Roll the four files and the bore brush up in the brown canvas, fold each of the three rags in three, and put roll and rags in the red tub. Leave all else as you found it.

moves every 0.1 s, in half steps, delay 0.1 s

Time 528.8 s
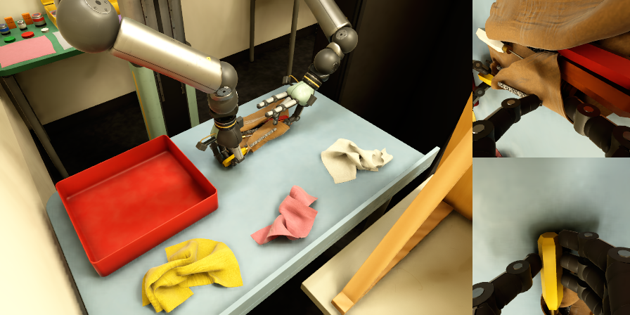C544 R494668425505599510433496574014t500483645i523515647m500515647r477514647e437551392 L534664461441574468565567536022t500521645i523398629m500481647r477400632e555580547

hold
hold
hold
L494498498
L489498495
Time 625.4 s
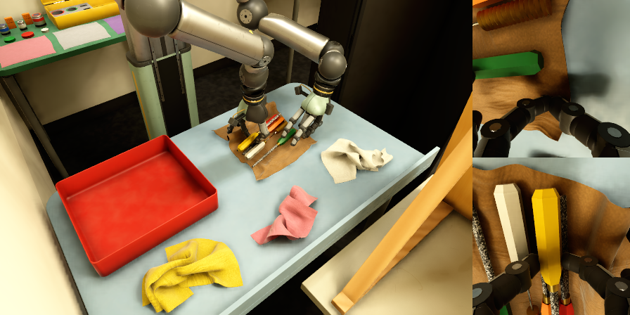C544 R512666447501600505423498564015t500482644i523577645m500515646r477578645e461553408 L556670454479597485580526554000t500506643i523422645m500495647r477422645e512597516

R498496499t500501500m500499500
Rt500499500m500501500
R499498502
Rt500499499m500500499
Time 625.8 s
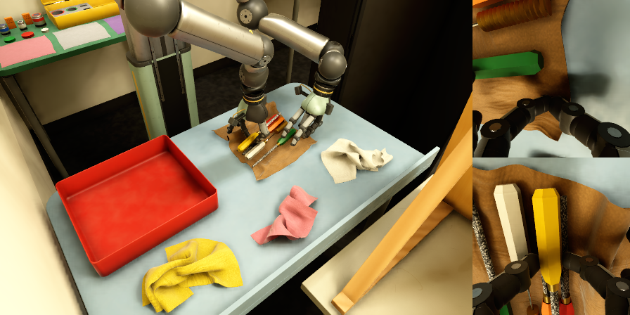C544 R512666446501600505423498564018t500481645i523577645m500517646r477578645e461552408 L556670454479597485580526554000t500506643i523422645m500495647r477422645e512597516

Rt500498500i500502499m500501500r500502499
Rt500495500i500503499m500505500r500503499
Rt500494500
Ri500502499
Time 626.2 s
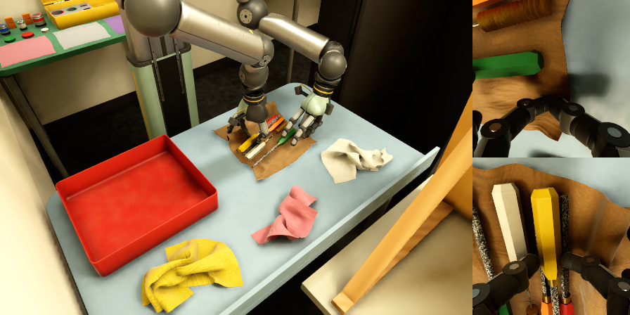C544 R512666447501600505423498564020t500480644i523578645m500517646r477578644e461552408 L556670454479597485580526554000t500506643i523422645m500495647r477422645e512597516

Rt500498500m500501500
hold
Rt500501500
hold
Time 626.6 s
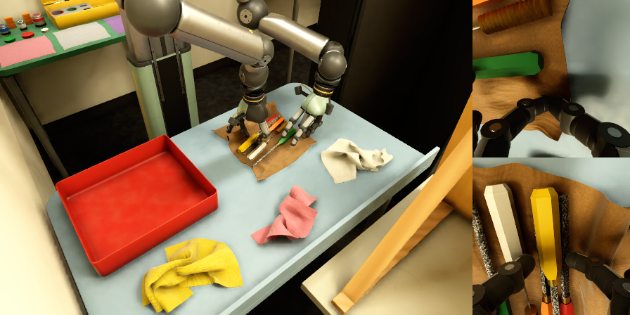C544 R512666447501600505423498564028t500475644i523581644m500522646r477581643e461552408 L556670454479597485580526554000t500506643i523422645m500495647r477422645e512597516

hold
hold
Ri500509495m500501500r500509495
Rt500499500i500514492r500515491
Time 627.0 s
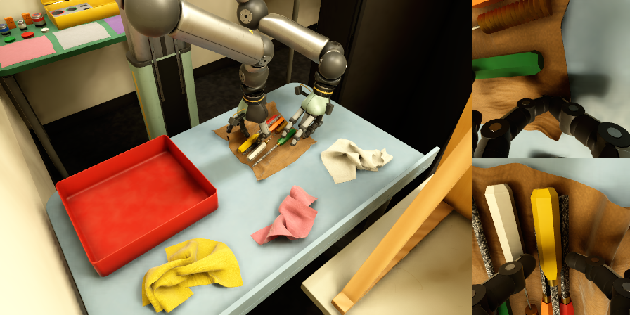C544 R512666447501600505423498564028t500476644i523581644m500522646r477581643e461552408 L556670454479597485580526554000t500506643i523422645m500495647r477422645e512597516

Ri500513491r500516490
Ri500511492m500501501r500513491
R497490501i500504497
R497476501i500504497e502482489
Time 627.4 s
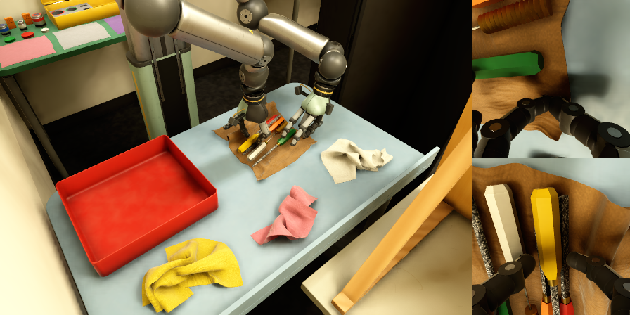C544 R512666447501600505423498564029t500476644i523594636m500522646r477596635e461552408 L556670454479597485580526554000t500506643i523422645m500495647r477422645e512597516

R497468501t500500501i500504497r500502498
R496466502i500504497
R492472504t500502501i500505495m500498500r500502498
R484486509500504500500t500503499i500504497m500493498r500501499
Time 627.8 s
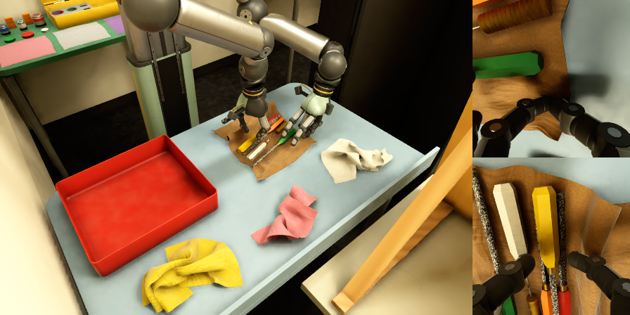C544 R512660447501600505423498564030t500475645i523598633m500523647r477601630e461549406 L556670454479597485580526554000t500506643i523422645m500495647r477422645e512597516

R471496515499510502500t500502500i500503497m500498500r500501499
R458502523498512503500t500504500m500497500
R452502526497514505500t500504499i500500501m500496499r500499501
R451502527498516503500t500501500i500501500m500499500r500501500
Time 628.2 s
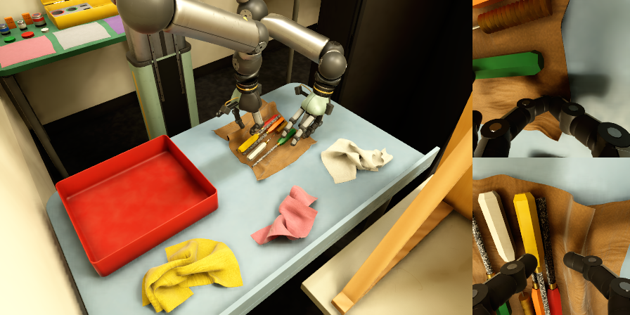C544 R508658449501600504426498568024t500477645i523602630m500520646r477602629e459549404 L556670454479597485580526554000t500506643i523422645m500495647r477422645e512597516

R452508528499514502500t500503500m500497500
R452518528499514502500t500504501m500497501
R455526528499514502500t500504500m500496500
R465530525500510500500t500505500m500496500
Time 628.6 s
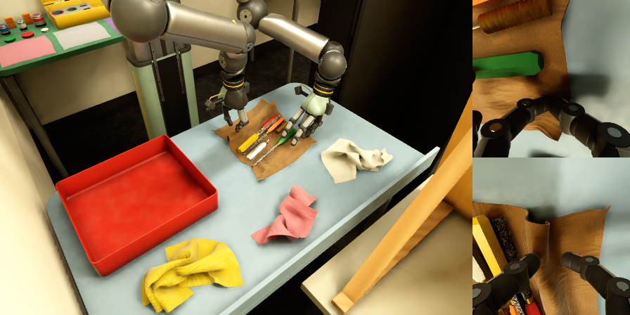C544 R496661456499600503435497576017t500481645i523602629m500516646r477602630e455554404 L556670454479597485580526554000t500506643i523422645m500495647r477422645e512597516

R475532519500506500500t500503499i500499500m500495499r500501499
R486530510t500508497i500496504m500489496r500499501
R495522504t500502500i500501500m500499500r500501499
R498516503t500504499i500500501m500495498r500501499
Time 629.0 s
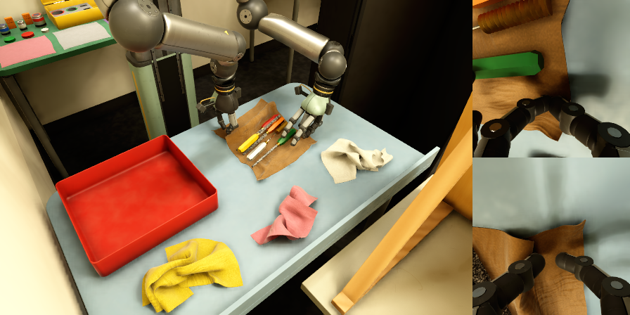C544 R491667459498600502440497580006t500486644i523601630m500510645r477601631e453559406 L556670454479597485580526554000t500506643i523422645m500495647r477422645e512597516

R495510504t500498501i500502498m500504502r500502498
R493504507t500499501i500501499
R488500511m500504502r500503497
R483500515t500498501i500503498
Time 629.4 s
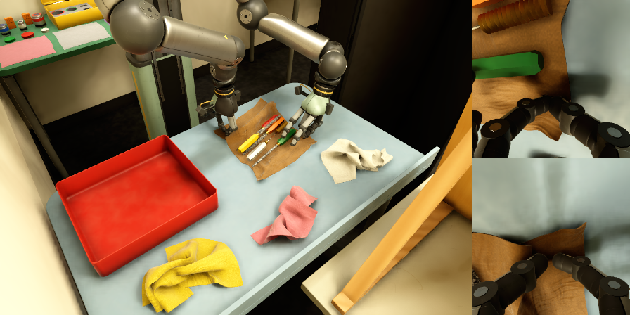C544 R490670460499600502440497580003t500488644i523601631m500509645r477600631e452561407 L556670454479597485580526554000t500506643i523422645m500495647r477422645e512597516

R479502517t500499501e499502502
R478502519t500499501i500501499
R478502519
R479502517t500499501
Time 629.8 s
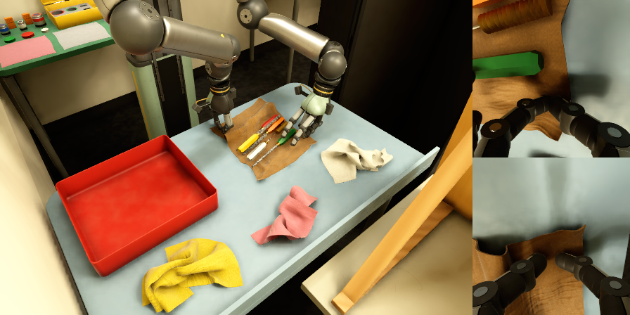C544 R487670463499600502439498580007t500487645i523603629m500511647r477600631e452561408 L556670454479597485580526554000t500506643i523422645m500495647r477422645e513596516

R483502515
R486502510
R490502508
hold
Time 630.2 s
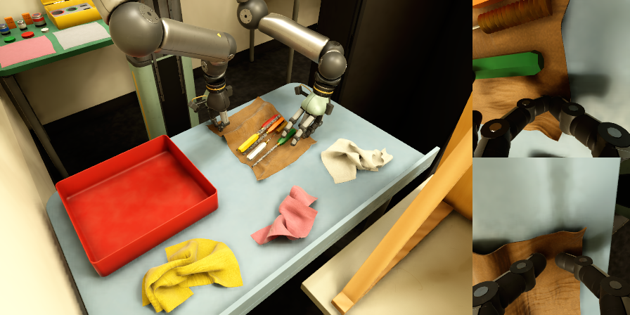C544 R483670466499600502440498580007t500486645i523602629m500511647r477600631e451562408 L556670454479597485580526554000t500506643i523422645m500495647r477422645e513596516

hold
hold
R492502504
R486502510
R482502512
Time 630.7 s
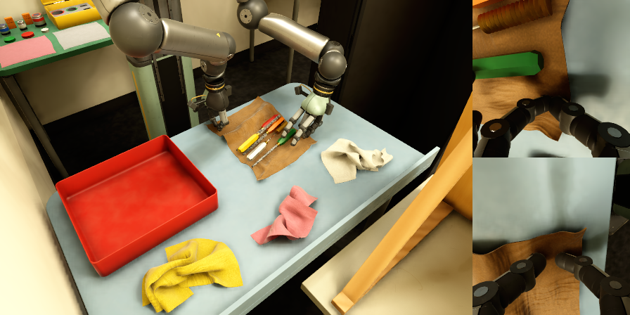C544 R483670467499600502440498580007t500486645i523602629m500511647r477600631e451563408 L556670454479597485580526554000t500506643i523422645m500495647r477422645e513596516

R485502512t500501500
R490502508
R495502504502500501500
hold
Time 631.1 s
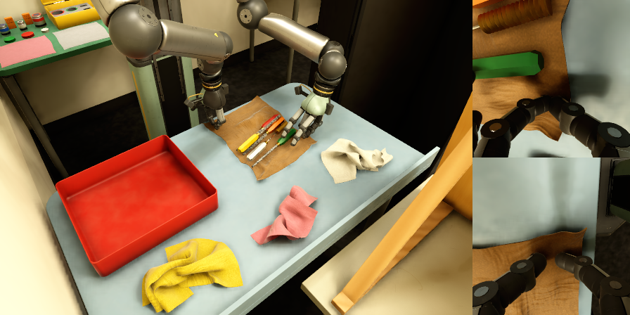C544 R481670469499600502440498580007t500486645i523602629m500511647r477600631e451564409 L556670454479597485580526554000t500506643i523422645m500495647r477422645e513596516

hold
hold
R496494499 L497494501t500491496i500498499m500521489r500498499
R495486497 L498484499t500496498i500488494m500512494r500488494e481498478
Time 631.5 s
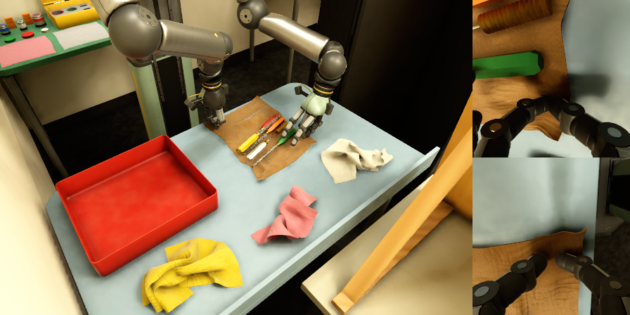C544 R480670469499600503440497580007t500487645i523602629m500511647r477600631e450564408 L556670454479597485580526554000t500506643i523422645m500495647r477422645e513596516

R496474495 L499470497t500504501i500482489m500498499r500481488e469494463
R494466494 L495464497t500503501i500484489m500497500r500484490e465492458
R494470494 L494476498t500505501i500488491m500494500r500487491e479494474
R496480495 L497492501t500506501i500490492m500494500r500491493
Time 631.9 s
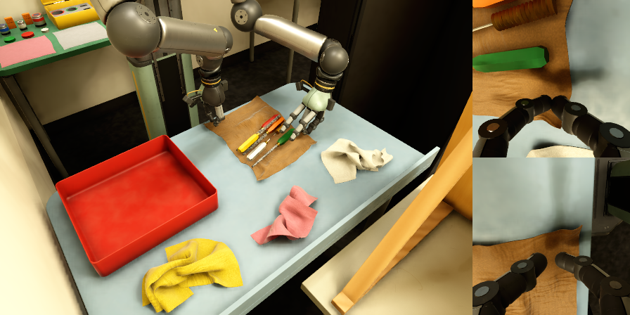C544 R480666468498600503440497580007t500487645i523602629m500511647r477600631e450561406 L556666453479597485580526554000t500509644i523409638m500494646r477409638e506595510

R497488498 Li500494495
Lt500503500r500497497
L499498502
hold
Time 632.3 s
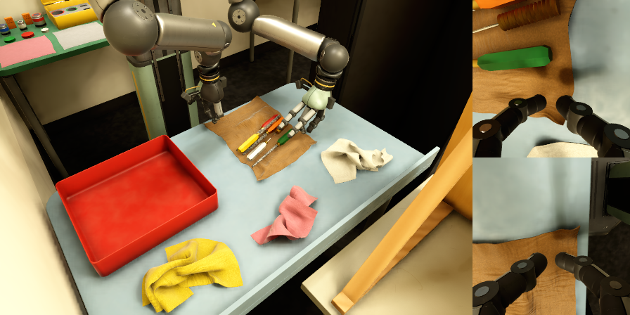C544 R479662467498600503440497580007t500487645i523602629m500511647r477600631e450560405 L556664453479597486580526554009t500514645i523398630m500487646r477398630e505595509

hold
hold
hold
L501496498500498500500
